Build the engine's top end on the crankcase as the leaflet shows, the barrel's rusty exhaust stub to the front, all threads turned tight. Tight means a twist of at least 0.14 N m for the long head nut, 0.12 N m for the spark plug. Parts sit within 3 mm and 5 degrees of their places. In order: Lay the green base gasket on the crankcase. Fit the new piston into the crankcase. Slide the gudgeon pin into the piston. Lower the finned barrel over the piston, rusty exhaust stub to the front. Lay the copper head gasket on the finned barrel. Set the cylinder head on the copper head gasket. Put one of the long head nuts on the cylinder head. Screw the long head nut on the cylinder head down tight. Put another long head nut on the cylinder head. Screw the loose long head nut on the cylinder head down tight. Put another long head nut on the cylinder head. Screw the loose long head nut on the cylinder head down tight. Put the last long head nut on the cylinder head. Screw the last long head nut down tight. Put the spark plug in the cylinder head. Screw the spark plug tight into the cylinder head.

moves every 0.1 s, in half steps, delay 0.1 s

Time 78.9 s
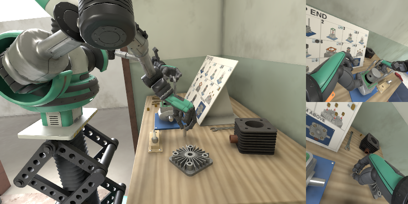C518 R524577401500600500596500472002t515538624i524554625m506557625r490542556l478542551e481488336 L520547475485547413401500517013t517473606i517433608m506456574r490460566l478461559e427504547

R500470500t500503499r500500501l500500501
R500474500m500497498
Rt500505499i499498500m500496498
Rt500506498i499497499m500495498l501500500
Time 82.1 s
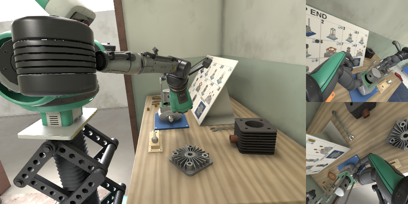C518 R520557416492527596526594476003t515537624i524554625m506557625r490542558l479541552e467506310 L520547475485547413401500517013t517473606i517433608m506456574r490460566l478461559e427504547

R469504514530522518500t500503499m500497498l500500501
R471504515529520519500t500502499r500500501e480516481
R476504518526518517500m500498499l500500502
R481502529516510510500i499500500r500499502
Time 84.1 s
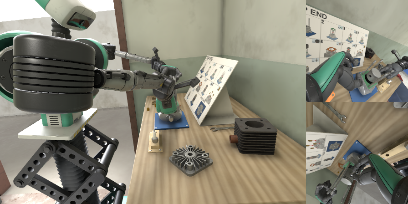C518 R513557427506505600509599495003t515537624i524554625m506556625r490542558l478541553e467509310 L520547475485547413401500517013t517473606i517433608m506456574r490460566l478461559e427504547

R498500509
R498500509t500505499
R500500506
Rt500506498
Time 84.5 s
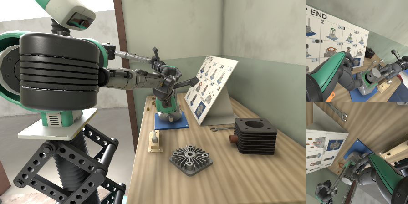C518 R513557429506504600509599495003t515537624i524554625m506556625r490543558l478541553e469509311 L520547475485547413401500517013t517473606i517433608m506456574r490460566l478461559e427504547

Rr500500499
Rt500505499i499498500
Rt500504499r501500500
Rt500505499
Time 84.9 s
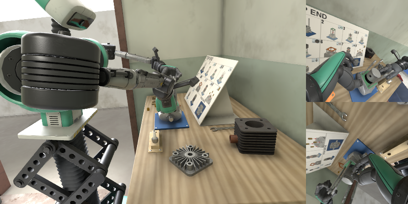C518 R513557429506504600509599495003t515537624i523554626m506556625r490542557l478541552e469509311 L520547475485547413401500517013t517473606i517433608m506456574r490460566l478461559e427504547

Rt499503499i500498499m500498499r500500501
R499500504i500499499r499499501l501500501
R501500510r500499502l501500502
R500498513t500502499r500499502
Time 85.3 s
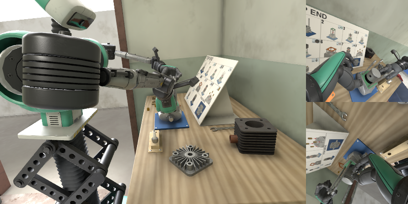C518 R513557430506504600509599495004t515537624i524554625m506557625r490542558l478541553e469509311 L520547475485547413401500517013t517473606i517433608m506456574r490460566l478461559e427504547

R500498513t500503499
R500500513
R501500510t500506499i499498500m500497499
Rt501506498r500501498l500500499
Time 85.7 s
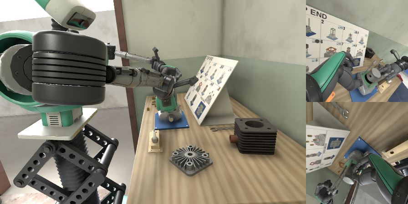C518 R514557433506504600509600495003t515537624i524555625m506557625r490541560l479541554e471508314 L520547475485547413401500517013t517473606i517433608m506456574r490460566l478461559e427504547

R499498502i499497499m500496498l500500498
Rt500504499i500497499m500497499
Rt500502499i500498499l501500500
R500500500t500503499r500500501
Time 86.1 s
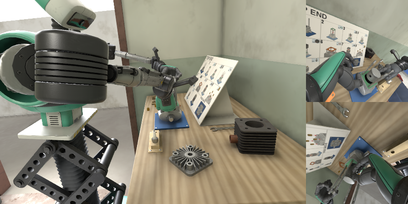C518 R513557433506505600509599495003t515537624i524554625m506557625r490542558l479541553e471508314 L520547475485547413401500517013t517473606i517433608m506456574r490460566l478461559e427504547

Rl500500501
hold
Rt500505499
Rt500504499
Rt500501500i500499500m500499500
Rt500499500i500501500m500501500
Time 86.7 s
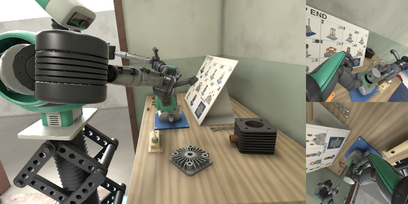C518 R514557433506505600509599495003t515537624i524554625m506557625r490542559l478541554e471508314 L520547475485547413401500517013t517473606i517433608m506456574r490460566l478461559e427504547

Rt500498500i500501500m500501500
Rt500498500i500502500m500502500
Rt500497500i500503500m500503500
Rt500494500i500508500m500506500r500500501l500500501
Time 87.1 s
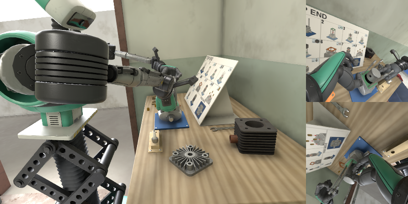C518 R514557433506505600509599495008t515535624i524556625m506559625r490542559l478541554e471508314 L520547475485547413401500517013t517473606i517433608m506456574r490460566l478461559e427504547

Rt500490500i500512500m500510500r500500502l500500502
Rl500500503
Rr500500502l500500502
Rr500500502l500500502
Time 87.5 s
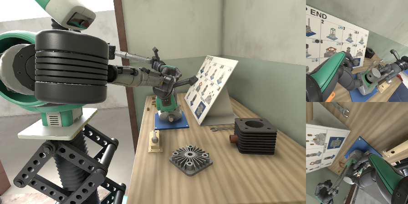C518 R514557433506504600509599495026t515526624i524567625m506568625r490542561l478541556e471508314 L520547475485547413401500517013t517473606i517433608m506456574r490460566l478461559e427504547

hold
Rr500500502
Rl501500501
hold
Rr500499501l500499501
Rl500499501
R499500496r500499501
R499500482r500499501
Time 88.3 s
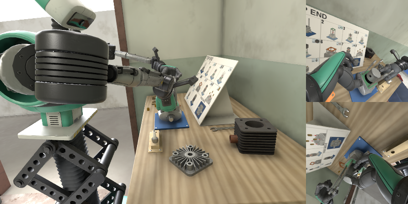C518 R514557433506504600509599495030t515524624i524569625m506569625r490541565l478540559e471508314 L520547475485547413401500517013t517473606i517433608m506456574r490460566l478461559e427504547

R498498467
R495490468504502499500
R487482479506504500500
R486478494506506500500e483488484
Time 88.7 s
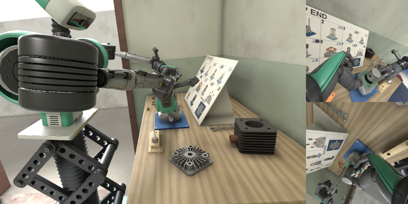C518 R513556427507503600509600497030t515524624i524569625m506569625r490540566l478539559e466509309 L520547475485547413401500517013t517473606i517433608m506456574r490460566l478461559e427504547

R485478506506508500500e491484492
R489484514e504484505
R497494518
R499498519
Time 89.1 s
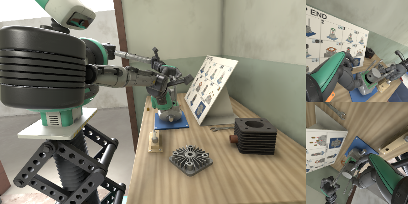C518 R510552428511500599509600500030t515524624i524569625m506569625r490540566l478539559e465507308 L520547475485547413401500517013t517473606i517433608m506456574r490460566l478461559e427504547

R500500521
R500500521
R499500519
R500500515
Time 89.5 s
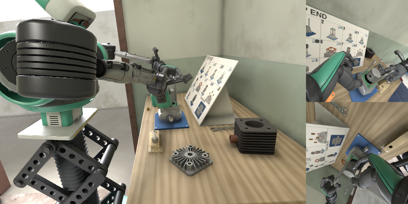C518 R510552433511500599509600500030t515524624i524569625m506569625r490540566l478539559e470505312 L520547475485547413401500517013t517473606i517433608m506456574r490460566l478461559e427504547

R501500510
R502498506
R501498502
hold
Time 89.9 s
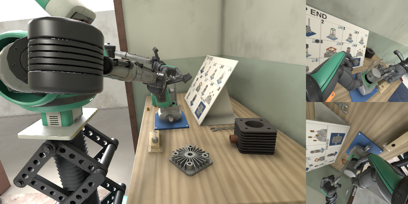C518 R511552435511500599509600499030t515524624i524569625m506569625r490540566l478539559e471505313 L520547475485547413401500517013t517473606i517433608m506456574r490460566l478461559e427504547

hold
R498494480
R498490459
R499488448
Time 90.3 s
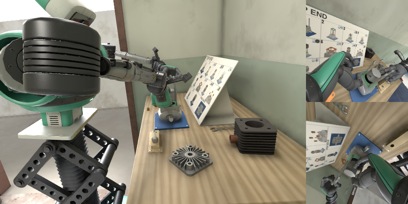C518 R511551431511500599509600499030t515524624i524569625m506569625r490540566l478539559e467506310 L520547475485547413401500517013t517473606i517433608m506456574r490460566l478461559e427504547

R498488452
R498492471
hold
hold
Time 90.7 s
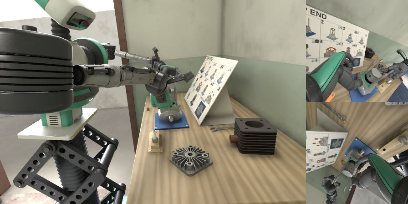C518 R510550424511500599509600500030t515524624i524569625m506569625r490540566l478539559e462507305 L520547475485547413401500517013t517473606i517433608m506456574r490460566l478461559e427504547

hold
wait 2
Rt500498501i500504500m501501500
R500500500t500484502i500520500m501511501r499500506l501499501
Rt500463497i499535495m500529498r498507527l501498514
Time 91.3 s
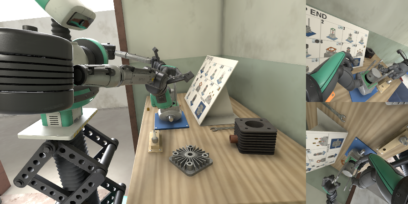C518 R510550425511499599509600500033t514523625i524571626m506570625r490540566l478539559e462507306 L520547475485547413401500517013t517473606i517433608m506456574r490460566l478461559e427504547

Rt501450487i498548486m498545491r496544547l497520540
Rt500459483i497541482m497547483r498578535l492562539
Rt499476485r499579509l490582510
Rt500490491m499515491r499543494l492561487
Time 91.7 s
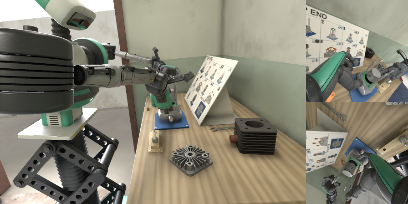C518 R510550425511499599509600500096t515474616i522620614m505615618r489581615l475560601e462507306 L520547475485547413401500517013t517473606i517433608m506456574r490460566l478461559e427504547

Rr500516493l499526484
Rt501498498r500507495l501508491
R510498493494496495500t500506506i500494505m500494505r500497504l503495504
R530496481484488488500t500512509i500489509m500488509r500490509
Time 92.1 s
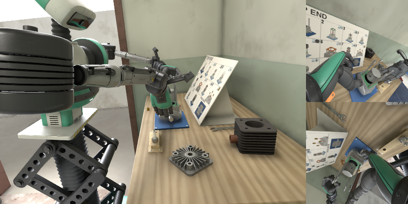C518 R510550424510500599509600499096t515464607i521629607m504630609r487628606l470621588e462507306 L520547475485547413401500517013t517473606i517433608m506456574r490460566l478461559e427504547

R545496470476480484500t500512509i500488509m500488509r500489509l501494505
R549496469471478481500t500505504i500499500m500500499r500497502l500502499e517482516 L500500500
R549496469471480481500t500509504i500496501m500499499r500499501l500502498e517480516
R549494469471480481500t500496497i500497502m500497502r500499501l499501499e518480518
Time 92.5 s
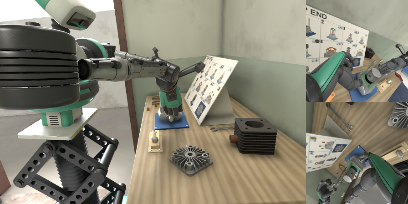C518 R519550418498517599522596484096t515476617i521620615m504620616r488619614l472613596e465504308 L520547475485547413401500517013t517473606i517433608m506456574r490460566l478461559e427504547

R547494469473480481500t500497498i500499502m500497503e518480520
R546494472473480481500t500498500i500500502m500498503
R546496472471480481500t500505503i500499500m500500501
R548494471471480481500t501517506i500491504m500494502
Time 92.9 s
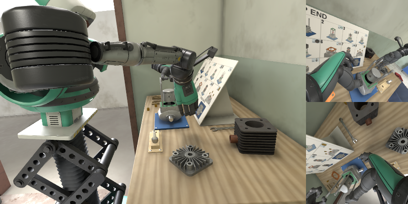C518 R527549412488534593536589472096t515475616i521618617m504618618r488617616l472611598e468501311 L520547475485547413401500517013t517473606i517433608m506456574r490460566l478461559e427504547

R548496471471480481500t500501500i500499500m500499500
R546498472471480481500t500507502i500496502m500498500
R544498472471480481500t500492497i500503499m500502500l500504497
R544500472473480481500t500494498
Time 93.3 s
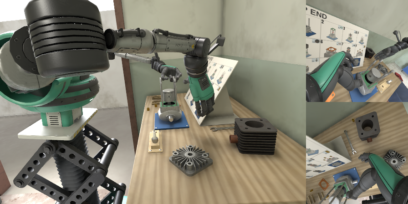C518 R537550406481554582552576461096t515483619i521614619m504615619r488617616l472610598e472498316 L520547475485547413401500517013t517473606i517433608m506456574r490460566l478461559e427504547

R546500472473478481500l500503498
R544502472471480481500
R544504472471480481500e514480527
R543506475473480481500
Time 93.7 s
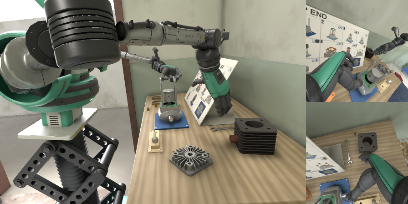C518 R546550399478572565568560457096t515478618i521615618m504616620r488617616l472614595e476496322 L520547475485547413401500517013t517473606i517433608m506456574r490460566l478461559e427504547

R544504474473480481500
R542506473471480481500
R542508473471480481500
R542510473473480481500
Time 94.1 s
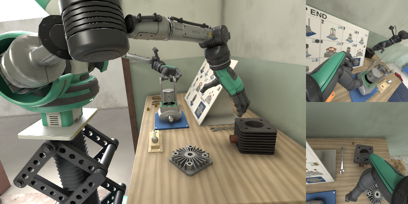C518 R556552392480586546581541458096t515478618i521615618m504616620r488617616l472614595e479494327 L520547475485547413401500517013t517473606i517433608m506456574r490460566l478461559e427504547

R543510475473480481500
R541510475471480481500
R540510473471480481500
R540510473473480481500
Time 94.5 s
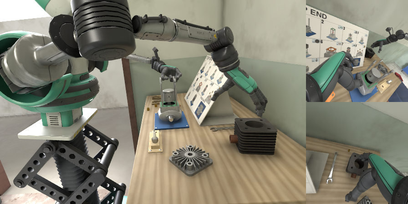C518 R566555385487597522592520466096t515478618i521615618m504616620r488617616l472614595e481494332 L520547475485547413401500517013t517473606i517433608m506456574r490460566l478461559e427504547

R540510473473480481500e506498515
R539510476474480483500e507498517
R528506481481486485500e505500509
R512506490491494492500e500502500
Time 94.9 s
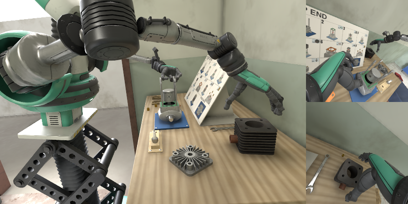C518 R575557379498600502598503478096t515478618i521615618m504616620r488617616l472614595e483494335 L520547475485547413401500517013t517473606i517433608m506456574r490460566l478461559e427504547

Re500498500
R500500500500500500500
hold
hold
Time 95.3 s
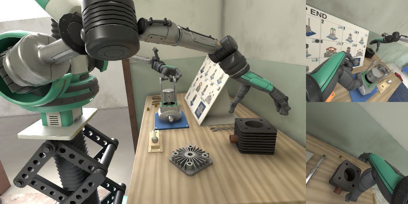C518 R576558378500600500598500479096t515478618i521615618m504616620r488617616l472614595e483493335 L520547475485547413401500517013t517473606i517433608m506456574r490460566l478461559e427504547

hold
hold
R502520501
R505538503
R504542501
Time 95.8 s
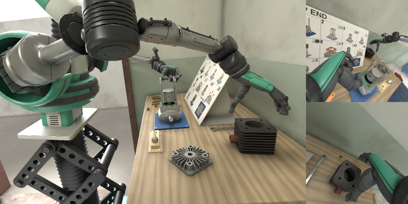C518 R576560378500600500598500479096t515478618i521615618m504616620r488617616l472614595e484495336 L520547475485547413401500517013t517473606i517433608m506456574r490460566l478461559e427504547

R504530499
R500526500
R498522501
R498516501
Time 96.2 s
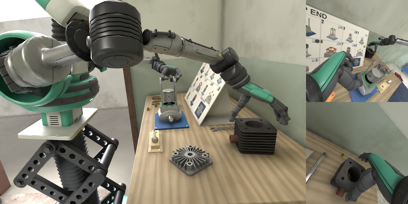C518 R577566379500600500598500479096t515478618i521615618m504616620r488617616l472614595e484498336 L520547475485547413401500517013t517473606i517433608m506456574r490460566l478461559e427504547

hold
hold
hold
R499498498t500505503i500496503m500495503r500494503l500495504
hold
